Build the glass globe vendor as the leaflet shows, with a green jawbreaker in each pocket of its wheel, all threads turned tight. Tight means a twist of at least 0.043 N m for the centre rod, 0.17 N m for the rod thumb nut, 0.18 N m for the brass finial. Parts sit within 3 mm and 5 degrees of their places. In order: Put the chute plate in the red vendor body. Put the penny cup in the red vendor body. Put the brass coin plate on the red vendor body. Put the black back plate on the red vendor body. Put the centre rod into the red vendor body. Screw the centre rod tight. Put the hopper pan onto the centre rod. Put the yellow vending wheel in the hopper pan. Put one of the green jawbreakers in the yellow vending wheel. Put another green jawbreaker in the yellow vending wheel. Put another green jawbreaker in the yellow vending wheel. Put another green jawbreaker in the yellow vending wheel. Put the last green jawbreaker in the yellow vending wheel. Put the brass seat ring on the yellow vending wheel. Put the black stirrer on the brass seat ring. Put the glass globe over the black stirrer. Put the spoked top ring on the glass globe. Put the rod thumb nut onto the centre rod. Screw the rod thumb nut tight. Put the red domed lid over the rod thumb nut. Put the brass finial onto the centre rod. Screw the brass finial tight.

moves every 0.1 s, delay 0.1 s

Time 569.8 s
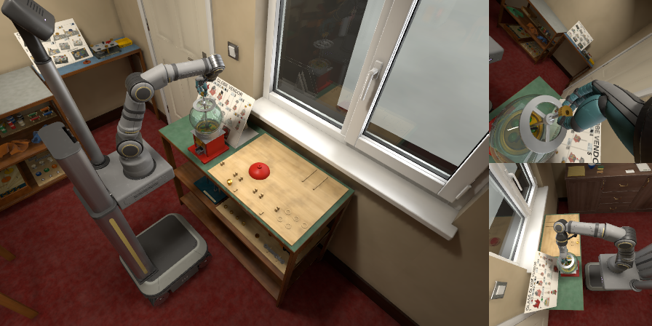C547 R451687532500600502434498575017t513523605i520552606m505554605e403643474

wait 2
R500503499
R500506499
R500513499
R500518499
R500520500
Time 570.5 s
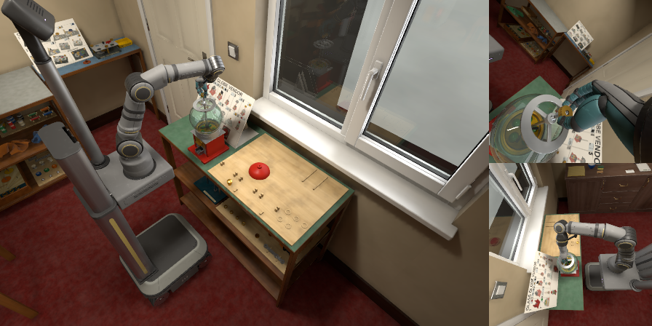C547 R451690532500600502434498575017t513523605i520552606m505554605e403643474

R500519500
R500514500
R501510500t499510497
hold
